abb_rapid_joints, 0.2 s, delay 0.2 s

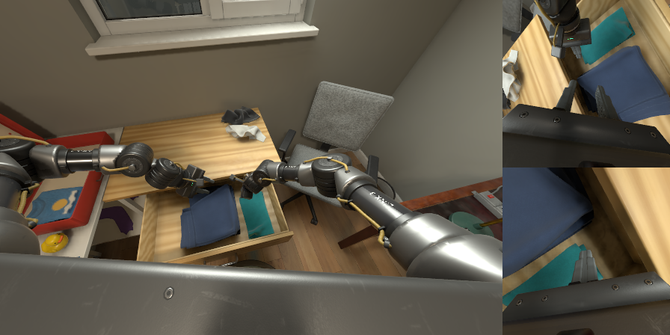R joints 61 -3 -112 61 -33 -24 58, 535 67 115, 31 29 -91, 95 -9 30, 0. L joints 72 52 -104 121 -37 -25 23, 452 198 288, 29 -43 -85, -80 38 -46, 37. Torso joints 831. Base. Head 3 54. Camera 123 4 892, 58 3 -81, 5 -100 0
T_ROB_R: MoveAbsJ [60.5,-2.8,-111.6,60.5,-32.9,-23.8,58.2], vmax, fine, tool0;
T_ROB_R: g_MoveTo 0.0;
T_ROB_L: MoveAbsJ [72.1,52.1,-103.6,121.4,-36.7,-25.4,23.0], vmax, fine, tool0;
T_ROB_L: g_MoveTo 36.7;
Set_torso [830.9];
Set_base [0.0,0.0,0.0];
Set_head [3.0,54.3];

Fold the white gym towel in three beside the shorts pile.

T_ROB_R: MoveAbsJ [61.8,-1.6,-110.7,63.2,-34.5,-24.3,59.1], vmax, fine, tool0;
T_ROB_L: MoveAbsJ [72.0,52.1,-103.7,121.3,-36.6,-25.5,22.9], vmax, fine, tool0;
Set_torso [831.8];
Set_head [2.8,54.4];
